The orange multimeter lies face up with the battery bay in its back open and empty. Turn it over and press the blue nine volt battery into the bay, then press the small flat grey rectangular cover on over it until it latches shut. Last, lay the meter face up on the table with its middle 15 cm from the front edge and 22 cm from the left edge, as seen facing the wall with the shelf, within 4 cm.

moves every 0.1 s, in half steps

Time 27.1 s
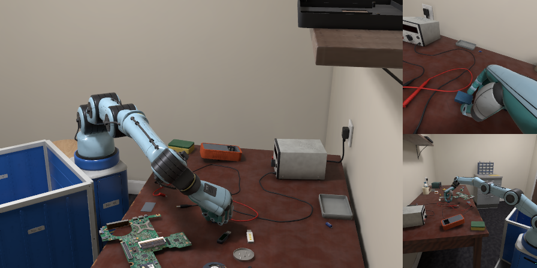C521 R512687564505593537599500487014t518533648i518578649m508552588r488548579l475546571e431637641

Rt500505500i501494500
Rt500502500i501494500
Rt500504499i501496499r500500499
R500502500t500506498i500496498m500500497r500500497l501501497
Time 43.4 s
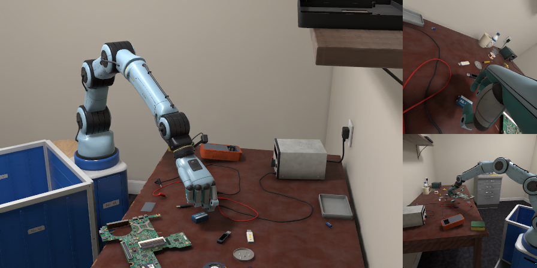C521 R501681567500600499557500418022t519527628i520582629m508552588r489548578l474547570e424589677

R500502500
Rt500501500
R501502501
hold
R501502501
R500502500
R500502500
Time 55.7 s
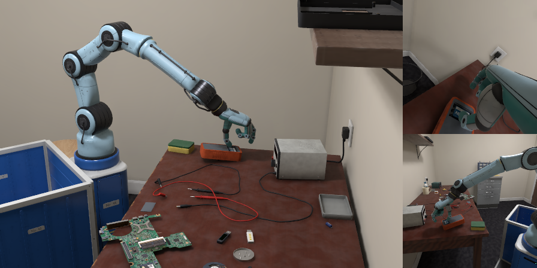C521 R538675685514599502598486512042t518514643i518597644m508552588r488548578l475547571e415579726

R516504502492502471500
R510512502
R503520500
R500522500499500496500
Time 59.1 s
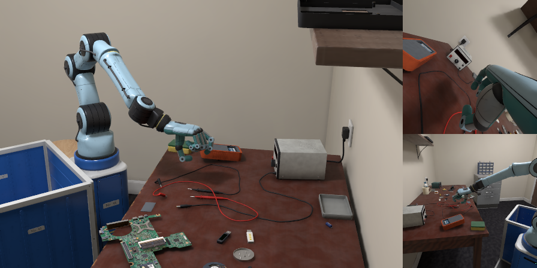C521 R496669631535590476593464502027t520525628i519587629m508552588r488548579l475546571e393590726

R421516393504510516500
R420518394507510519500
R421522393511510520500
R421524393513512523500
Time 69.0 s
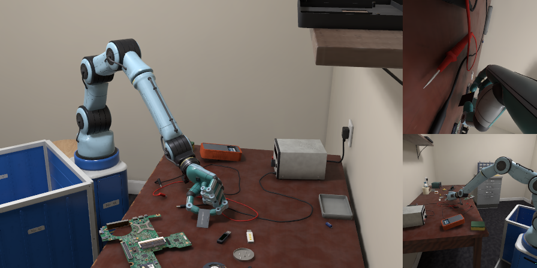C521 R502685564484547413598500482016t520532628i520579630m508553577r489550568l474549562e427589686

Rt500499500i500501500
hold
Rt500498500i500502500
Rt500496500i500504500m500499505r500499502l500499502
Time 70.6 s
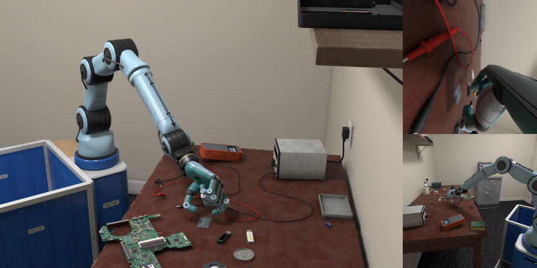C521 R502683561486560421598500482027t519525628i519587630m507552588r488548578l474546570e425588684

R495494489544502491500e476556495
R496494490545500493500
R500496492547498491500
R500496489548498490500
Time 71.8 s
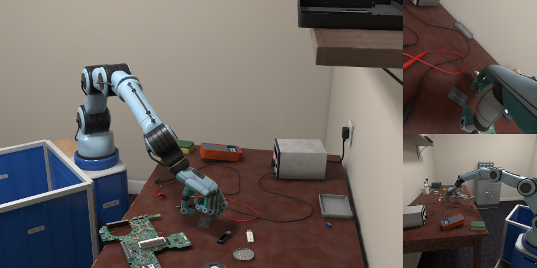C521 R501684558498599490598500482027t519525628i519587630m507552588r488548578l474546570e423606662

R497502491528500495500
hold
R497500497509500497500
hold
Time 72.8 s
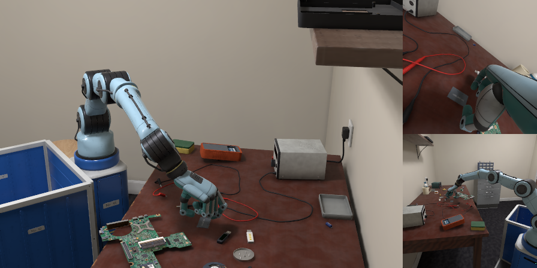C521 R501684557500600500598500482027t519525628i519587630m507552588r488548578l474546570e424612656

R503524500
R503530500
R501536499
R503534497500498500500
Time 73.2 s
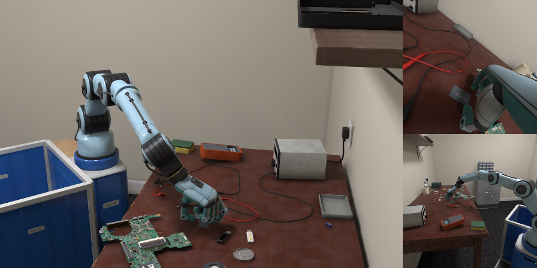C521 R501689557500600500598500482027t519525628i519587630m507552588r488548578l474546570e424614655

R501528499
R501520499
hold
hold
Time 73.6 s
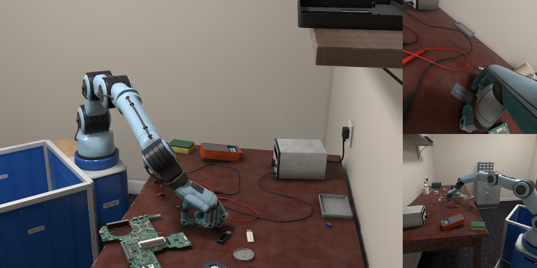C521 R502692557500600500598500483027t519525628i519587629m507552588r488548578l474546570e424615654

hold
Rt501501500i500500501
Rt501505500i500496501
hold
Rt501504500i501495501
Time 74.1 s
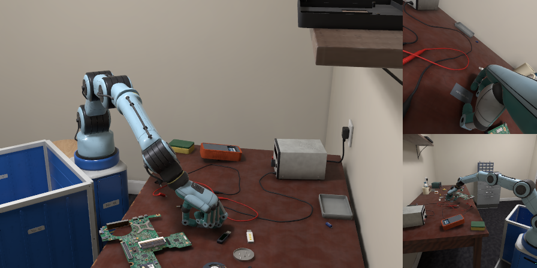C521 R502692557500600500598499483022t520528628i520584629m507552588r488548578l474546570e424615654

Rt500503500i500495500
Rt500502500i500495500
Rt500502500i500495500
Rt500502500i500496501
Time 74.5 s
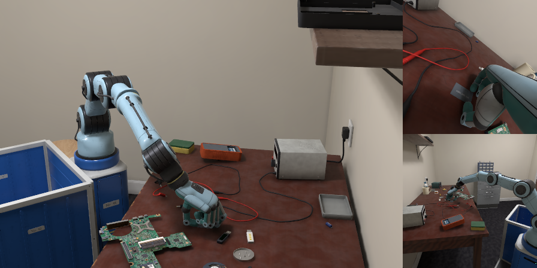C521 R502692557500600500598500483016t520531628i520579629m507552588r488548578l474546570e424615654

Rt500501500i500500501
Rt500500499i500498499m500500499
Rt500502498i500497498m501500496r500500496l501501497
hold
Rt501504499i501496499m500500496l501501497
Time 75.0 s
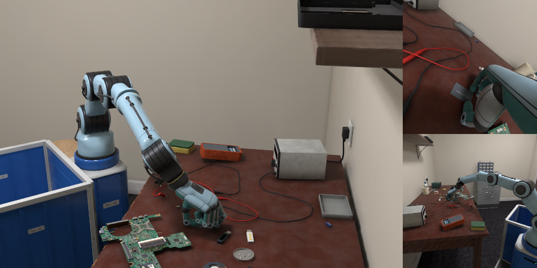C521 R502692557500600500598500483016t520532628i521579629m508552585r488548575l475547568e424615654

Rt500503499m500500496r500500497l500500497
Rm500500496r500500497
Rm500500496r500500497l500500497
Rm500500496r500501497l500501497
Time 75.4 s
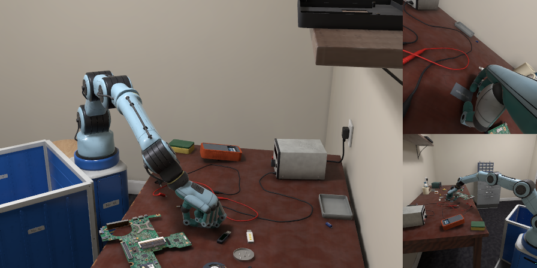C521 R502692557500600500598500483016t520532628i521579629m508552580r489548572l475547565e424615654

hold
R499502501
R499496501m500501499r499501498l500501499
R499488501
R501474507499500499500
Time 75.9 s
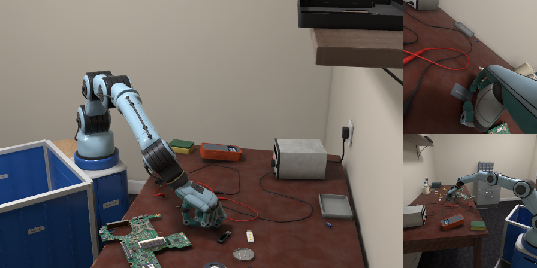C521 R501692557500600500598500483016t520532628i521579629m508553577r488550568l474549562e424615654

R505458520494500497500
R510448543490498495500
R515444574485496492500e485406577
R520446600479492489500e480392601
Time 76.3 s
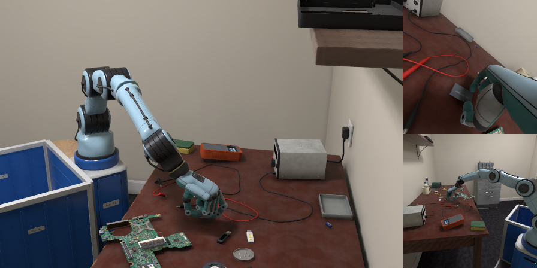C521 R503686561502600497599498483016t520532628i521579629m508553576r488550568l474549562e423607661

R522450619475492488500
R525456628474492486500
R527464634475492488500
R524468634478492488500
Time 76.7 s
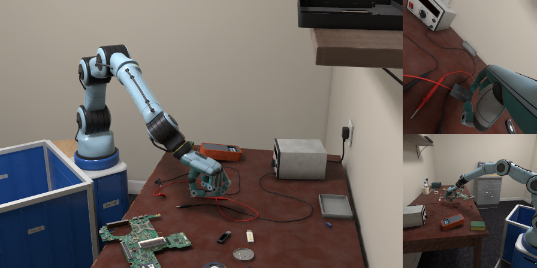C521 R508677581510598482599488489016t520532628i521579629m508553576r488550568l474549562e419591680

R527472634482492490500
R527476634485492492500
R529480635489492494500
R530482637490492495500
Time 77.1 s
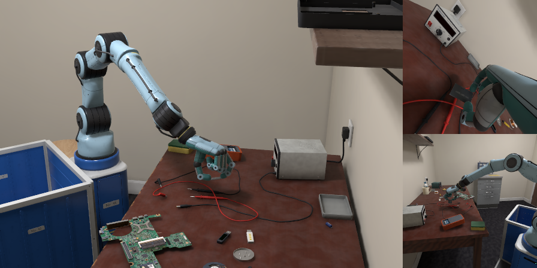C521 R513673602516595472598482495016t520532628i521579629m508553576r488550568l474549562e415584698

R530486637494490497500
R531490638499490501500
R533494637501490504500
R533496637505492509500
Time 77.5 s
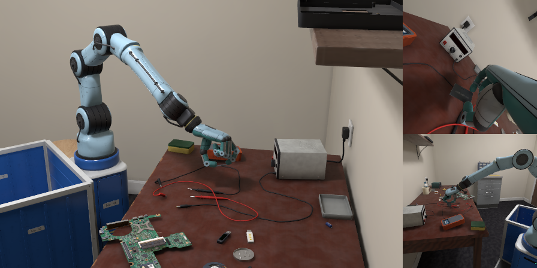C521 R517671621518594470598481499016t520532628i521579629m508553576r488550568l474549562e411579711

R534500635508492512500
R534504635511492517500
R534508635511490520500
R536512634512490524500
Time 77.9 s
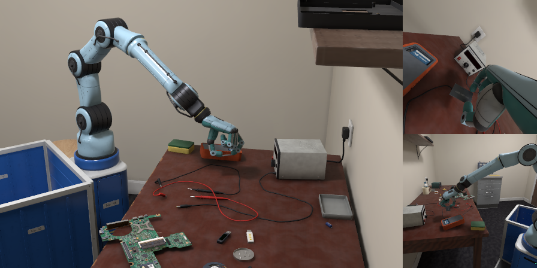C521 R523672643512596474599488503016t520532628i521579629m508553576r488550568l474549562e412573719

R536516631513490526500
R536518628513492529500
R533520620513492529500
R529520604512492527500
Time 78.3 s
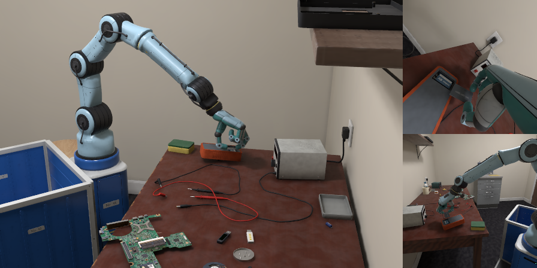C521 R529675666498598482600504508016t520532628i521579629m508553576r488550568l474549562e417569722

R522516578509494521500
R515512551505496514500
R508506529504498507500
hold
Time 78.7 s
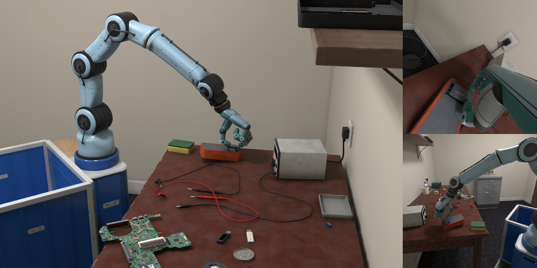C521 R531677677489598485598513511016t520532628i521579629m508553576r488550568l474549562e422569724

hold
hold
hold
R500502500500502500500
R500506500
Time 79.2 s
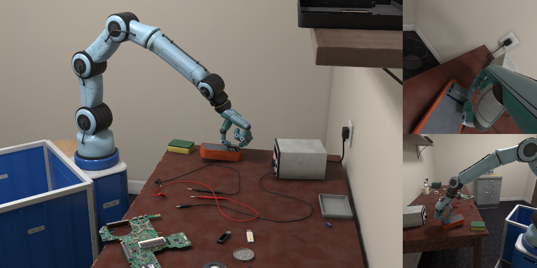C521 R531677677488598486598513511016t520532628i521579629m508553576r488550568l474549562e422569724

R499512501500504500500
R497518500
R497520500
R497518500
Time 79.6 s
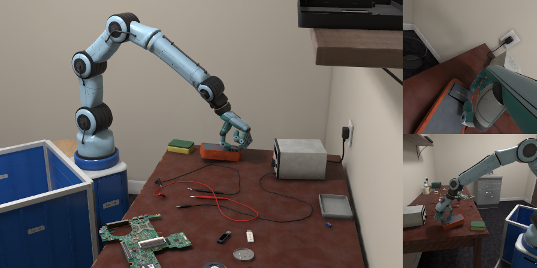C521 R531680678488598486599513510016t520532628i521579629m508553576r488550568l474549562e422570723

R497514500
R497510500
R499508501
hold
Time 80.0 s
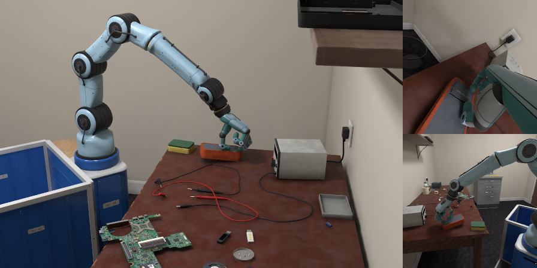C521 R531682678488598486599513510016t520532628i521579629m508553576r488550568l474549562e423570723

hold
hold
hold
Rt500501499i500498499
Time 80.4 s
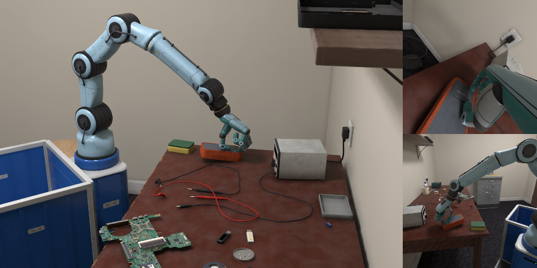C521 R531682678488598486599513510016t520532628i521579629m508553576r488550568l474549562e423570723

Rt501500500i500499500
Rt500499500i500501500
hold
Rt500498500i500502500
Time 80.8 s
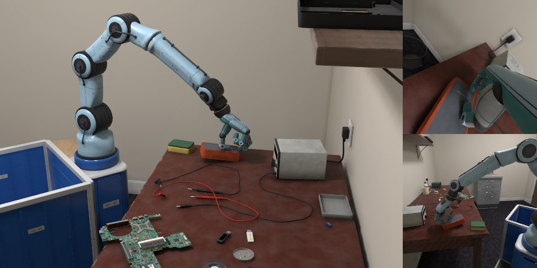C521 R531682678488598486599513510017t520531628i521579629m508553576r488550568l474549562e423570723

Rt500498500i500502500
Rt499496500i499505500
Ri499505500
hold
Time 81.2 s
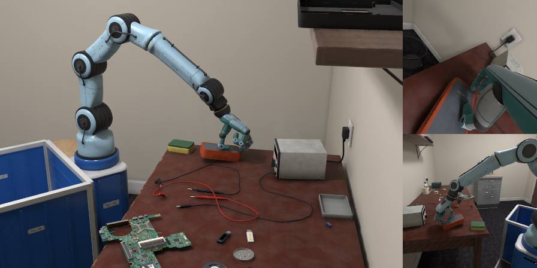C521 R531682678488598486599513510024t519527628i520584629m508553576r488550568l474549562e423570723

Ri500502500
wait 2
R501492501t500496500i499506501m500499505r500499505l500500503
R503482503t499493505i498510506m500500507l500500504
R507470507502500496500t497491511i498509510m500500507r500499503l501498506
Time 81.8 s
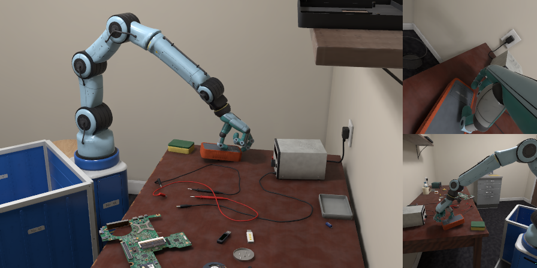C521 R531680678488598486599513510034t519521631i519593633m508553582r488549573l474549565e423570723

R511464512505500487500t498491514i499507513m500499506r500500502l500499503
R519468518509498478500t498496509m500499505r500500502l500500502
R525476521514496468500t500499503r500500502l500500502
R528484523515494461500t499501500r500500502
